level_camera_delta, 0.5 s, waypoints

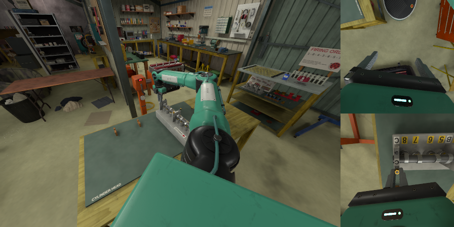R -82 491 795, 0 100 0, 70 0 -71, 11. L -418 95 -223, 1 100 0, 17 -1 -98, 110. Base. Head -66 38. Camera 670, 0 62 78, 100 0 0

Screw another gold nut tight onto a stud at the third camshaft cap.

R501501500500582500489 L500500500 B500500500 E500500
